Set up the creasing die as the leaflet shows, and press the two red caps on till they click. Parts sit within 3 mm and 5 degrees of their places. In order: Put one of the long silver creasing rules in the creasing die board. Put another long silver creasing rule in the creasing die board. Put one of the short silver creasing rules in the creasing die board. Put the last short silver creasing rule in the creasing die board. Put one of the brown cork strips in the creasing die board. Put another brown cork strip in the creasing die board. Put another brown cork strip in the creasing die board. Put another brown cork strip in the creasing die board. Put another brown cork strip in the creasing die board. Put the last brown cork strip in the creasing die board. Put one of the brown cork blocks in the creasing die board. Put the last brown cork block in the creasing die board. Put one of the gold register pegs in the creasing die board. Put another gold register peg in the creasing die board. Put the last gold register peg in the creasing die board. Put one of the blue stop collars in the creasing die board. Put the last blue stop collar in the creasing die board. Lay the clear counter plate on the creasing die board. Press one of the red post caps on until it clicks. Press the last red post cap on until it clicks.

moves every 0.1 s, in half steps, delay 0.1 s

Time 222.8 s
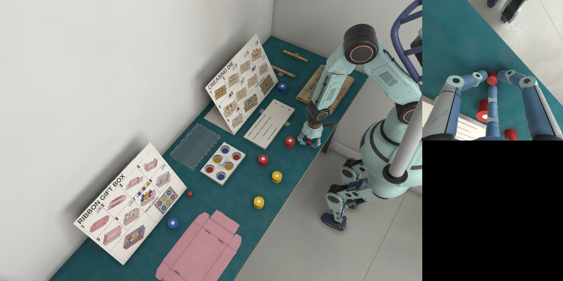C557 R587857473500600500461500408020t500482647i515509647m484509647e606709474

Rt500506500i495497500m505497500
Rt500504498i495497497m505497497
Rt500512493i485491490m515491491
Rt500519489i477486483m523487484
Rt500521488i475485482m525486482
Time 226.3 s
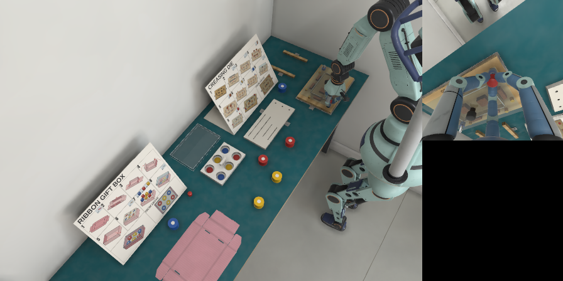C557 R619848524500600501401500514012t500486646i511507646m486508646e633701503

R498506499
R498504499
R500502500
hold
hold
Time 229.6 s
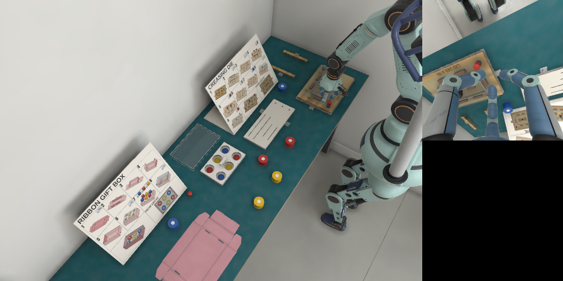C557 R605828514500600501400500492030t500477647i520512647m480511647e639691483

R397494429498454499500
R395500428497454501500
R397502429497454501500
R396502426497454501500
R396502426497454501500
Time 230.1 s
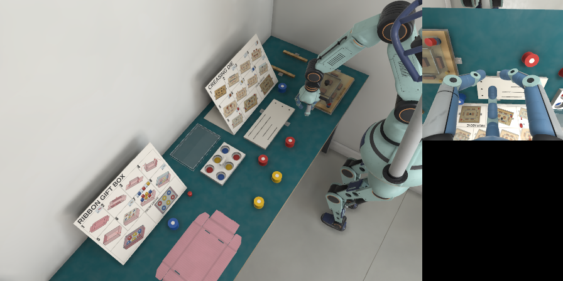C557 R578826495501600501413501451030t500477647i520512647m480511647e626695478

R395502428499454502500
R395504428499454502500
R398504427497454501500
R397502429497454501500
R397502429499454502500
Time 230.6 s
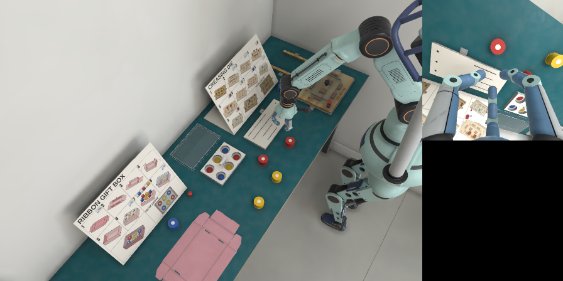C557 R550826475501600500441501419030t500477647i520512647m480511647e610705470

R400502428499454502500
R398500427499454502500
R397500429499456502500
R399502430499456502500
R403502431499456502500
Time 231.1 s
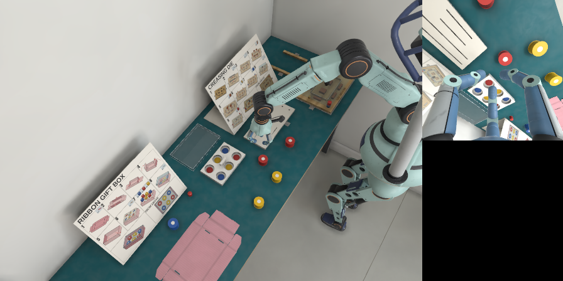C557 R522826456501600500480501402030t500477647i520512647m480511647e594721461

R405502435499458502500
R426502448499468502500
R447502463499476502500
R470500480499486502500
R487500491
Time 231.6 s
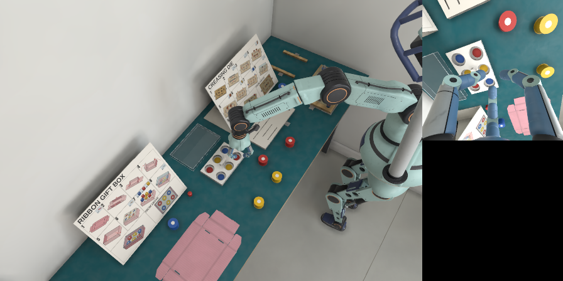C557 R502827442501600500511500401030t500477647i520512647m480511647e584740453

R496500498
hold
hold
hold
B501501500
B502505500
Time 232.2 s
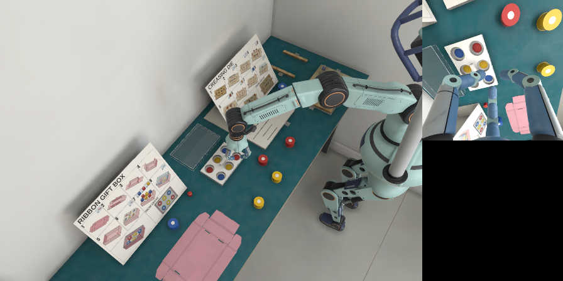C557 R501827442500600500512500401030t500477647i520512647m480511647e584740453

B504510500
B507515500
B510520500
B511525500
B513528500
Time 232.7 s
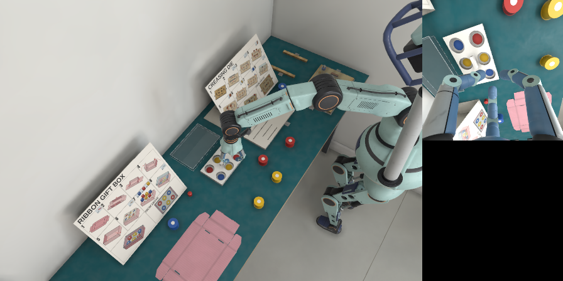C557 R492826437500600500512500401030t500477647i520512647m480511647e575740448

B514531500
B515534500
B516535500
B517536500
B518537500
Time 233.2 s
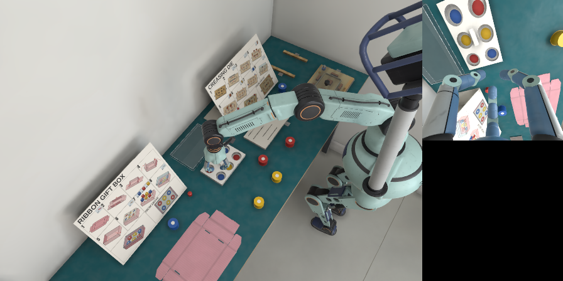C557 R475827427500600500512500401030t500477647i520512647m480511647e558740438

B517537500
B516535500
B515533500
B514530500
B512527500
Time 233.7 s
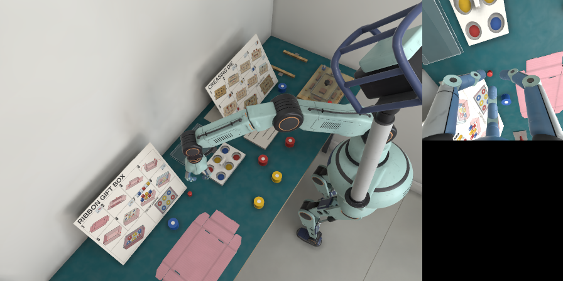C557 R457827417500600500512500401030t500477647i520512647m480511647e540740428

B510523500
B508518500
B507513500
B504508500
hold
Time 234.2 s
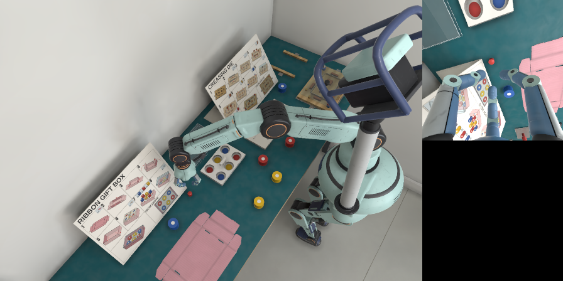C557 R448827412500600500512500401030t500477647i520512647m480511647e531740423

hold
hold
hold
hold
hold
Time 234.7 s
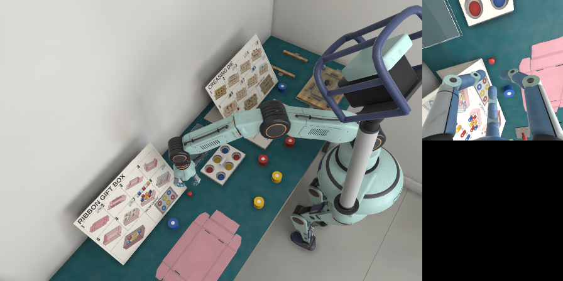C557 R448827412500600500512500401030t500477647i520512647m480511647e531740423

hold
R500502500
R498506499
R496522500
R491542500
R491562500
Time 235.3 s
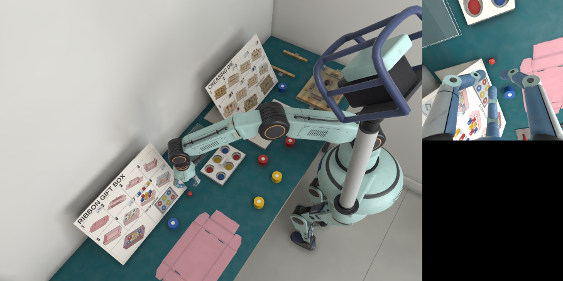C557 R447831412500600500512500401030t500477647i520512647m480511647e530744423

R494574499
R496566500
R497552501
R500528500
R500514500
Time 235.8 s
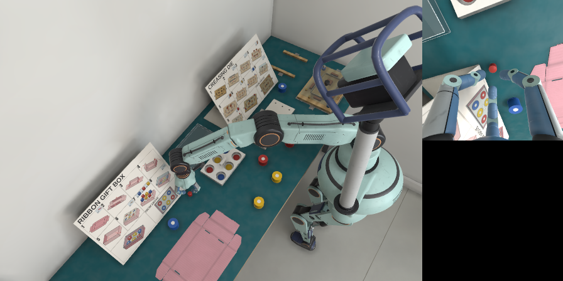C557 R446847412500600500512500401030t500477647i520512647m480511647e527753423

hold
R500500500
hold
hold
R500502500
R500506500
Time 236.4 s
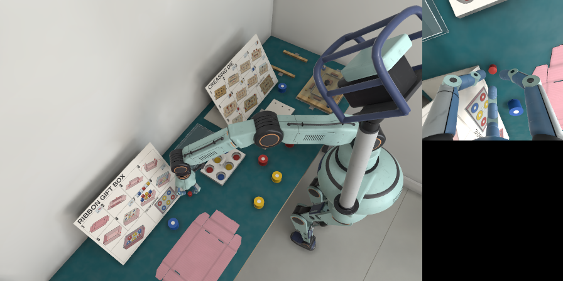C557 R446847412500600500512500401030t500477647i520512647m480511647e527753423

R500520500
R500534500
R500542500
R498540499t500506500i496498500m505497500
R498526499
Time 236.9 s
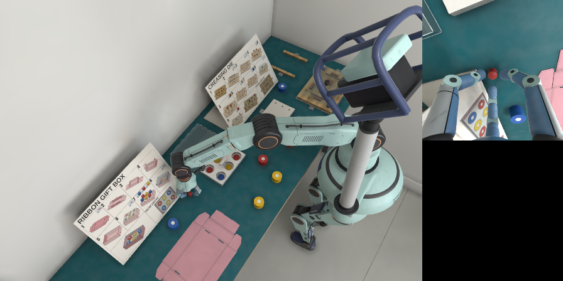C557 R446854412500600500512500401030t500477647i520512647m480511647e526759422

R500510500t500506500i496497500
R502502501t500506500i496497500m505497500
Rt500506500i496497500m505497500
Rt500501500i495497500m505497500
Rt500508496i490494495m510494494
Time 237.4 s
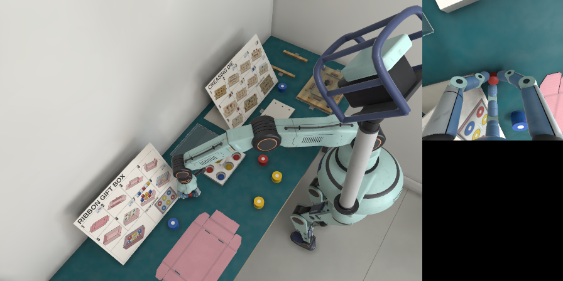C557 R446857412500600500512500401017t500485648i515509647m486508648e525759422

Rt500515491i481489488m519489487
Rt500521488i476486482m525486482
Rt500520488i475486482m525486482
R498498499t500520488i475486482
R500494500
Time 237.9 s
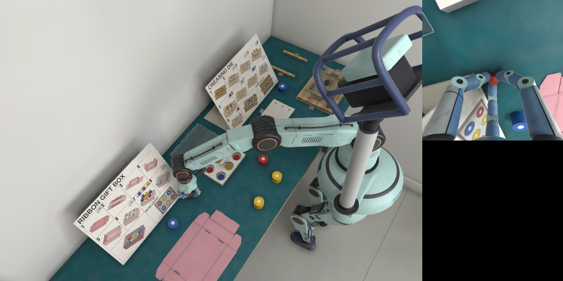C557 R446857412500600500512500401013t500486646i514508646m487507646e525759422

R504478502500502500500m525486482
R507462508500504500500
R524452524500514500500
R541450542500526500500
R563462562500540500500
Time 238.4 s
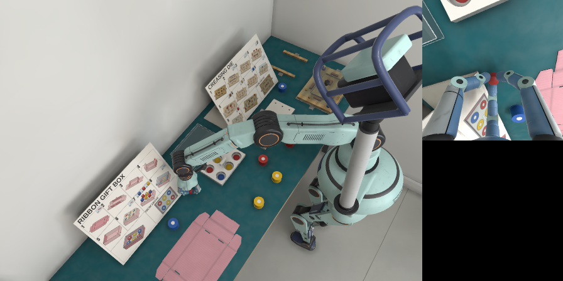C557 R450848415500600500504500400013t500487646i514508646m487507646e529745426

R579480577498550499500
R586492585499554497500
R591498590501558498500
R593500591501558498500
R591500590499558497500
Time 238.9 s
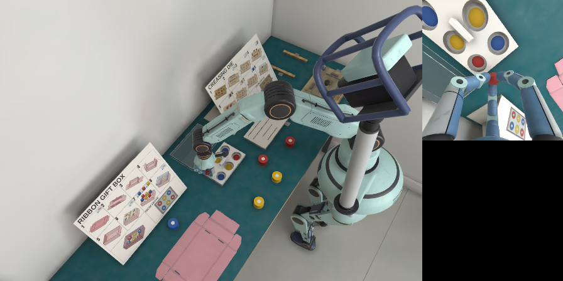C557 R472844437499600500456500410013t500487646i514508646m487507646e540724439

R590500592499558497500
R589502589501556498500
R589502589501556498500
R591500590501556498500
R591500590501556498500
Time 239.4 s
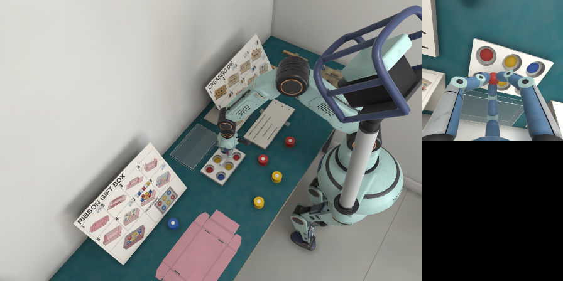C557 R497844462500600500416499446013t500487646i514508646m487507646e552713452

R591500590501558498500
R591500590501558498500
R591500590500556500500
R591500590500556500500
R591500590501558498500
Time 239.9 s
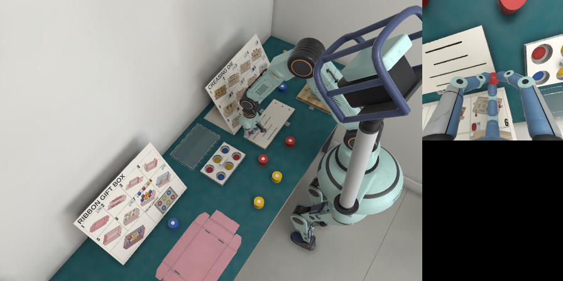C557 R522844486499600499400499497013t500487646i514508646m487507646e564707465

R591500590501558498500t500519489i475485482m526487482
R591500590501558498500
R591500590501558498500
R591500590501556498500
R591500590501556498500
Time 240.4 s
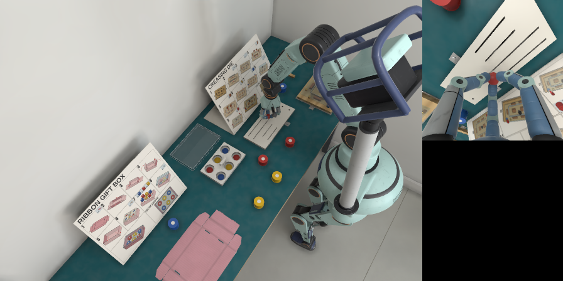C557 R547844510499600499413500550013t500487646i514508646m487507646e576707478

R591502590501556498500
R591502590501556498500
R592500593501558498500
R591500590501558498500
R589500589501556498500
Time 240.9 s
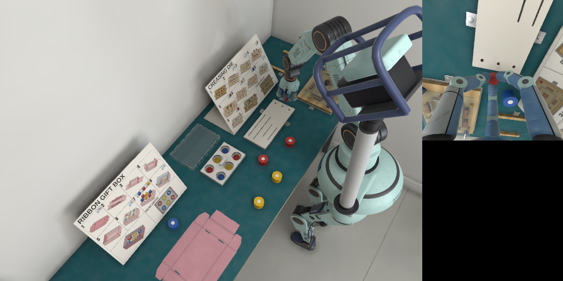C557 R572844535499600499452500587013t500487646i514508646m487507646e589710491

R589500589501556498500
R592500593501558498500
R593500591501558498500
R590500587503556499500
R591500590503558499500
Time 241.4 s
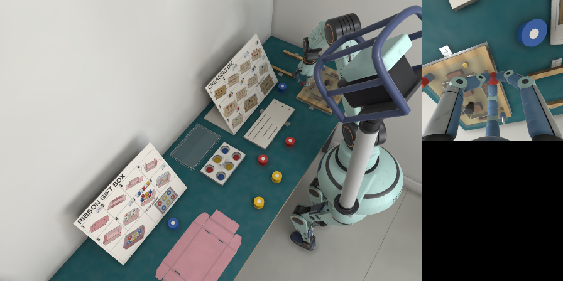C557 R596844559499600499504501600013t500487646i514508646m487508646e602718503

R589500589501556498500
R586500585501554498500
R584500582501552498500
R567500566501542498500
R548502547503530499500
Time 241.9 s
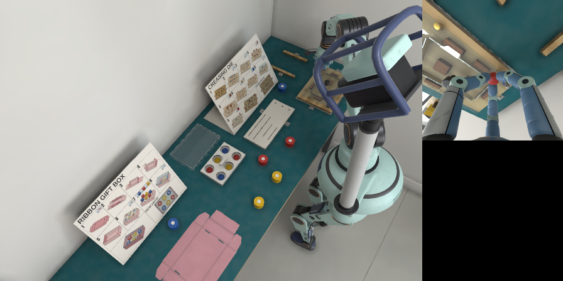C557 R620844583500600499552501585013t500487646i514508646m488508646e615732513

R527500525503518499500
R511500510
R503500504500502500500i474486481m525486482
hold
hold
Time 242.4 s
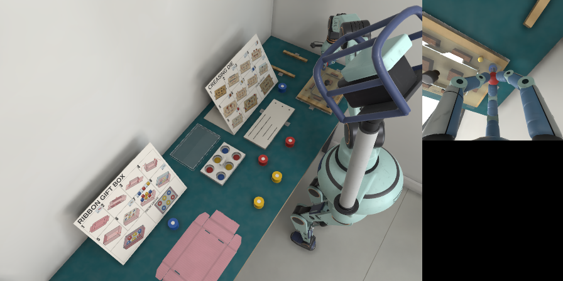C557 R625845588500600499562501579013t500487646i514508646m487508646e617735515

hold
R498500499503500499500
R498502499
R496502500
R496504500
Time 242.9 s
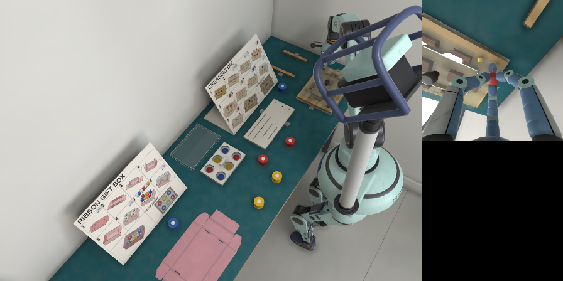C557 R625845587500600500562500579013t500487646i514508646m487507646e617735515

R496504500
R496504500
R496506498
R498510499
R500510500
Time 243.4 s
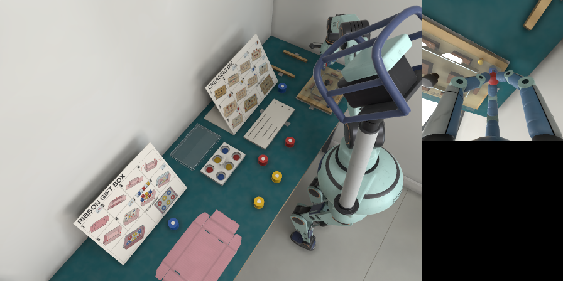C557 R624846587500600501562499579013t500487646i514508646m487507646e616735515

R500512500
R500508500
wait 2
R500502500
R500504500
R502506501
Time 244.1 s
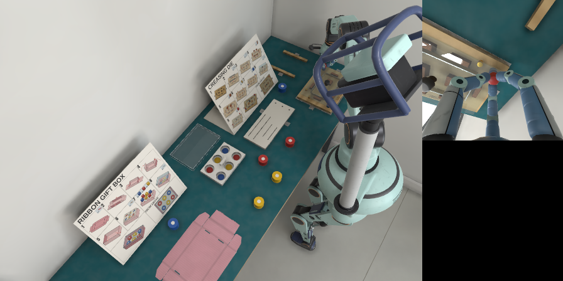C557 R623848587500600500562500579013t500487646i514508646m487507646e616736516

R502510501
R501512498
R501514498
R500514500
hold
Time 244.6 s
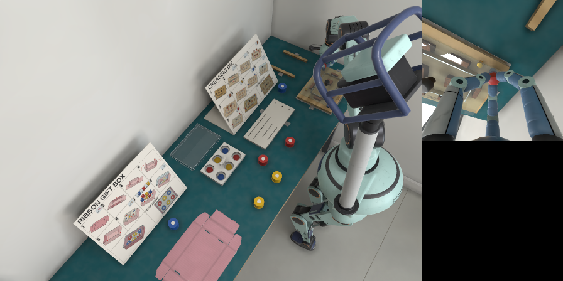C557 R623849587500600501562499579013t500487646i514508646m488507646e616737516

R501514498
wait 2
R501506498t500514493i480489488m519489488
R501500498t500505498i493496497m507496497
Rt500499500i501500500m499500500
R501502498t500497500i502501500m498502500
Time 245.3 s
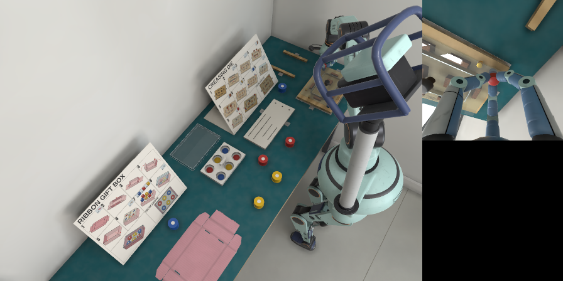C557 R623849587500600501562499579015t500486646i515508646m487508646e616736516

Rt500496500i503502500m497502500
hold
R500500500t500498500m498501500
hold
Rt500498500i499500500m498501500
hold
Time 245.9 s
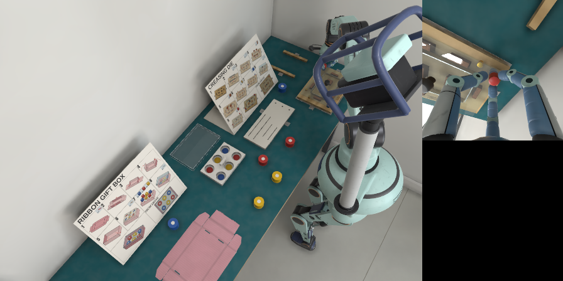C557 R624849587500600500562500579024t500480646i518510646m483510646e616737516

R500498500t500498500i500500501
R500494500
R500478500
R501460498t500494500i505503500m495503500
R504438493t500483500i515509499m485508500
R506422485
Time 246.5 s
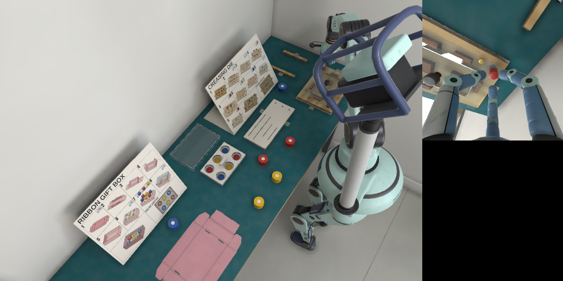C557 R624840587500600501562499579037t500473647i523513647m478513646e616731513

R512412464i510506500
R520416445
R521434441
R518458448
R509478469
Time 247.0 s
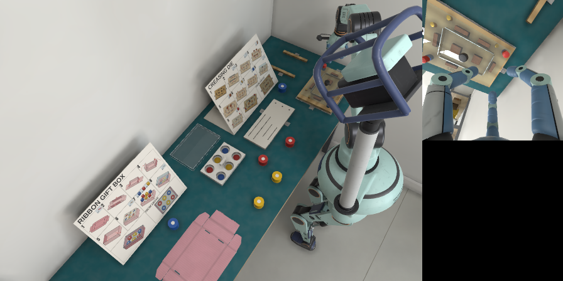C557 R628821574500600501562499579059t500462646i532519647m467519646e617713500

R505492487
hold
hold
hold
hold
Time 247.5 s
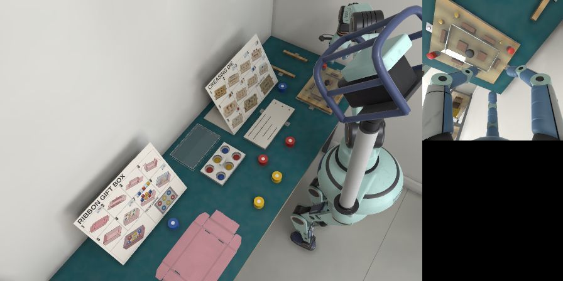C557 R629820572500600501562499579059t500462646i532519647m467519646e617712499

hold
hold
hold
hold
hold
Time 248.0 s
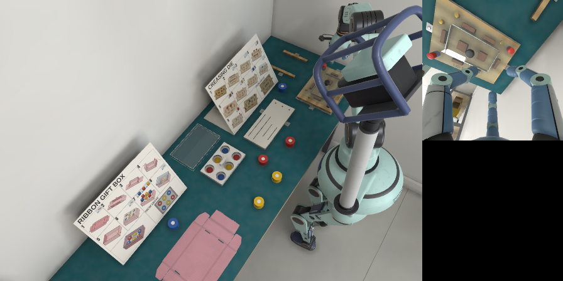C557 R629820572500600500562500579059t500462646i532519647m467519646e617712499

done
